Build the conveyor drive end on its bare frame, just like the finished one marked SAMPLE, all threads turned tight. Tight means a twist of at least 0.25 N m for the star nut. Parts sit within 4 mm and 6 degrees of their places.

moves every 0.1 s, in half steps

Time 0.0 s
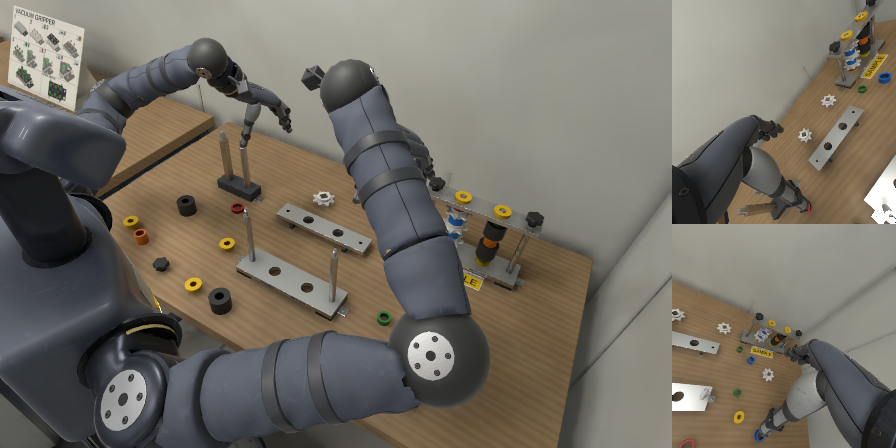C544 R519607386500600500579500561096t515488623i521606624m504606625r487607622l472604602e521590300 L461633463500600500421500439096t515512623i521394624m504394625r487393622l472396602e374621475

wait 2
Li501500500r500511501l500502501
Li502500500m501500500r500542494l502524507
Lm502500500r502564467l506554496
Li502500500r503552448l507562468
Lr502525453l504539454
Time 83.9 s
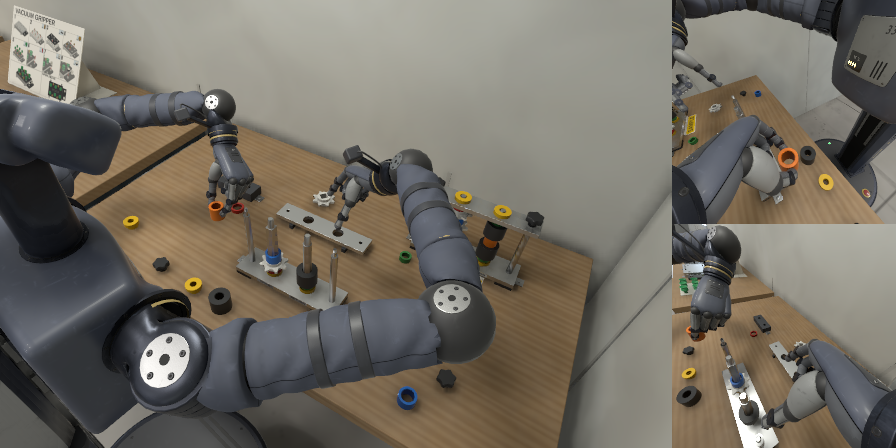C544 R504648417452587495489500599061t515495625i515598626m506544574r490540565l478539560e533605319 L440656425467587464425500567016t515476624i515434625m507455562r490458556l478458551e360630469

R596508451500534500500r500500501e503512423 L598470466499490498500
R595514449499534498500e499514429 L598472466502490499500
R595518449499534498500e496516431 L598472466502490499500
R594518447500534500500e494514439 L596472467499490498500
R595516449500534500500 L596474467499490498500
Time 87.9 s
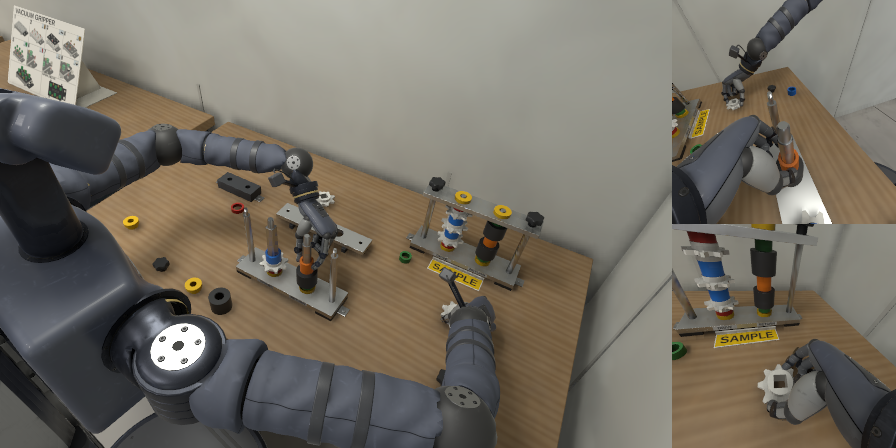C544 R575707393479587544590500543033t515513624i515578625m506544568r490540561l479540555e533628297 L487683410474587458415499552015t515475624i517435625m507455562r490457556l478458551e403640460

L500504500
Rm500500497r500500497l500500498
hold
R500496500m500500497r500501498l500501498 Lt502484496i501517495
R498474501500498500500 Lt501495499i500506499
R497444502500494500500 Lt500501500i500499500
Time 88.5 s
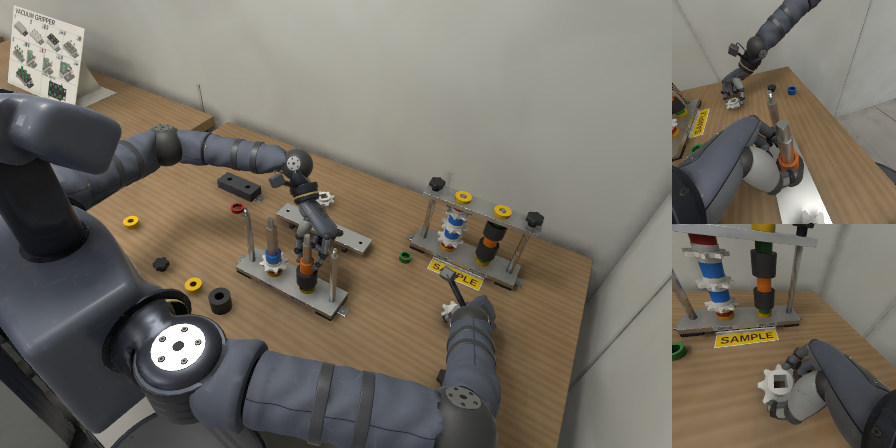C544 R575705393479587544590500544033t515513624i515578625m506544564r491541557l479540552e533627296 L487683410474587458415499552015t515475624i516434626m507455562r490457556l478458551e403640460

R495416503500488500500m500501499r499501499l500501499 Lt500502500i501498500
R490402503500484500500 L498496501t500503500i501497500
R481398506500478500500 L501480502t500504500i501496500
R473398508500474500500r500502499 L506460506t500511500i500487500m500501505r500502503l501502502
R461402513501470502500 L511436515t500518500i499480500m500501506r500501503l501503503
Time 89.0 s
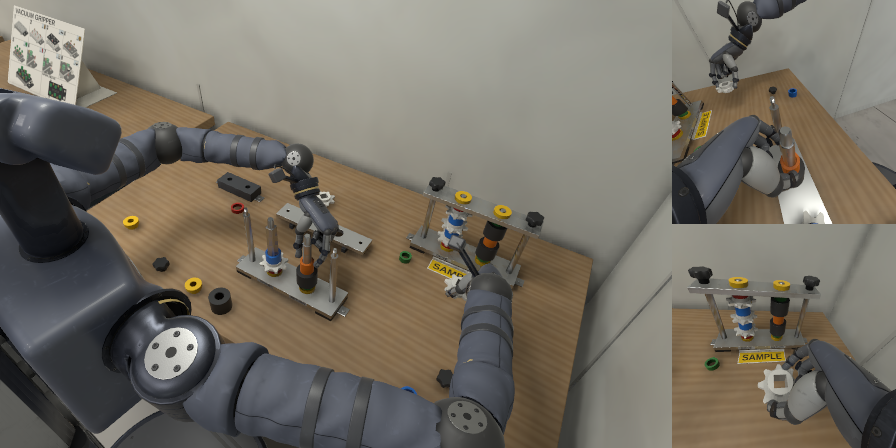C544 R571680394472587540582500558033t515513624i515578625m506545563r490542556l478541551e532620290 L488678411474587458415499552024t515481624i517428626m507456563r490457556l479459551e403638460

R453410515501468502500 L515418523t500519500i498479500m500500506r500502507l500502506e513454499
R444420518500466500500 L515406526m499500506r500501504l500501504e515446498
R435432518500464500500 L508406523m499500506e506450499
R428446519500464500500 L490420508r500500502l500500502
R425456521500464500500 L469440490
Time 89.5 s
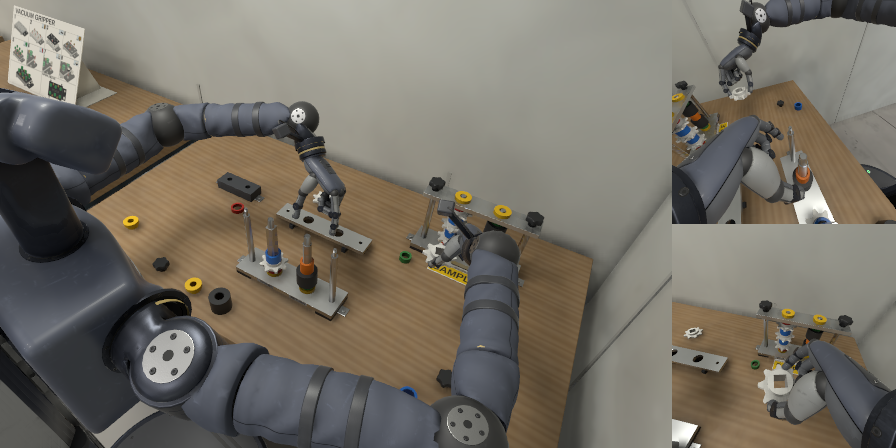C544 R554660398461587529559500580033t515513624i515578625m506545563r490543556l478541551e531617289 L490655416474587458415499552053t515500624i515407626m506457573r490459562l478461557e405626460

R419470523500464500500 L446472468502500499500r500500502
R416478522500464500500 L431500454r500500502l501500502e443498525
R412484524500464500500 L424524446e441506526
R412488524501464502500e504498516 L423538444e443514521
R412492524501464502500e507490533 L423548449r500501501e444522518
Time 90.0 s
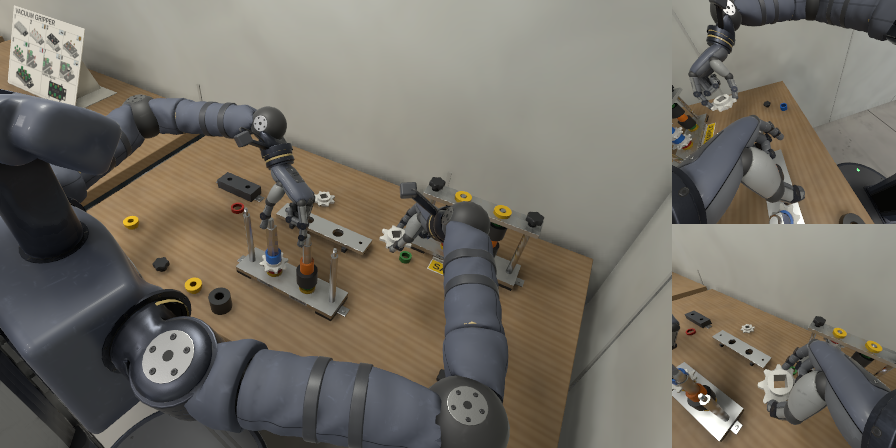C544 R531654404454587515529499596033t515513624i515578625m506545563r490543556l478541551e533616295 L472656404474588459415499552053t515500624i515407626m506456574r490459565l479461560e391626466

R412490524500464500500e507488537 L423554456e443524516
R412488524500464500500e506490543 L422560468e441526510
R411490525500464500500 L426564477e437532510
R411490525500464500500 L427570488e435532507
R411490525501464502500 L430574498e431532504
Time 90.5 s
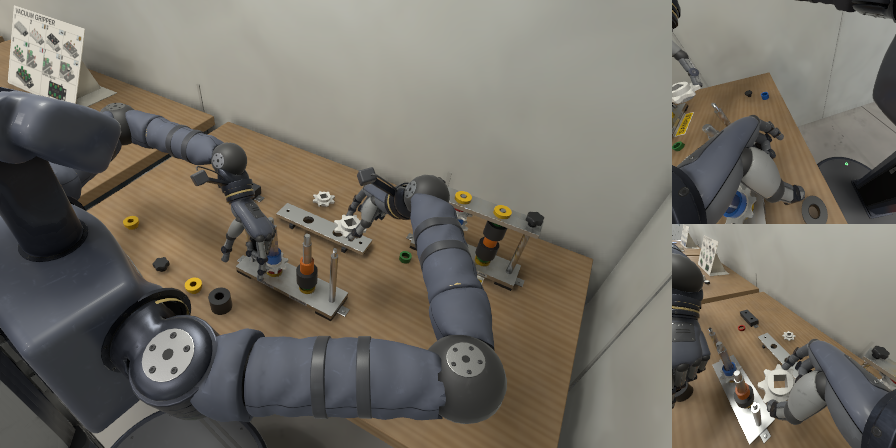C544 R507651409452588498495499600033t515513624i515578625m506545563r490543556l478541551e534613307 L452673396475587459414500552053t515500624i515407626m506456574r490460566l479461560e375633469

R411492525501464502500 L434576509500500500500e431534500
R411490525500464500500 L441574517e434530496
R410494527498464501500 L453562519
R411500529500466500500 L466546517
R411506534500466500500 L483526510
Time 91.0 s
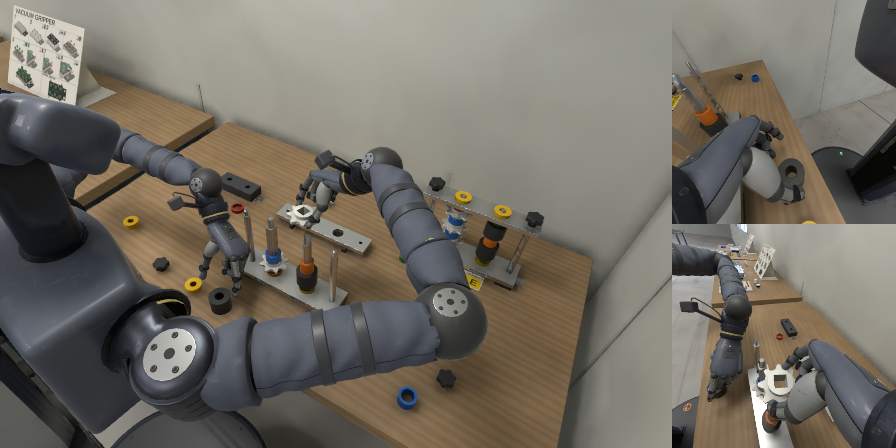C544 R482650416455587482462500593033t515513624i515578625m506545563r490543556l478541551e533612326 L437691399475587458414500552053t515500624i515407626m506456574r490460566l479461560e358641467

R416510538501466502500e482504590
R430512535501472502500e480506580
R446514526500480500500e481504561
R471508514500490500500
hold
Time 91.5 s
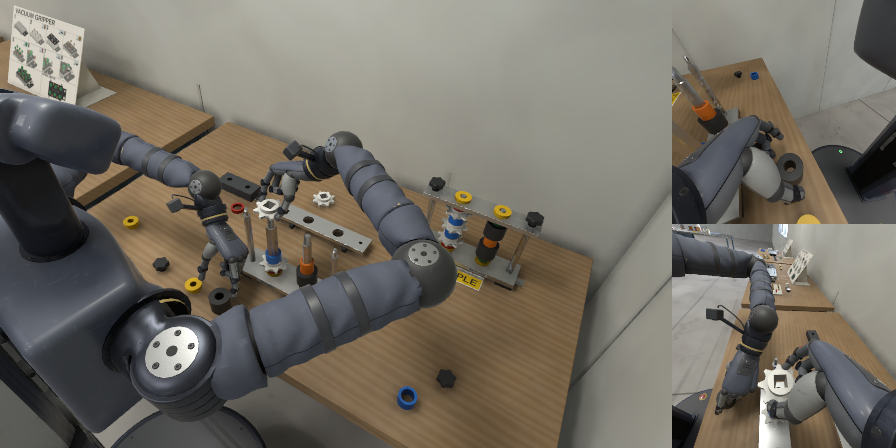C544 R466653423460587472442500581033t515513624i515578625m506545563r490543556l478541551e529613344 L437692400475587459414500552053t515500624i515407626m506456574r490460566l479461560e358641467

R502498499
hold
R500502500t501520497i502479496 L500502500t500495500i500502499
R500520500502502499500t500517498i501482497 L498520501t500487500i500510499
R500536500t500515498i501484497 L500538500i500510500
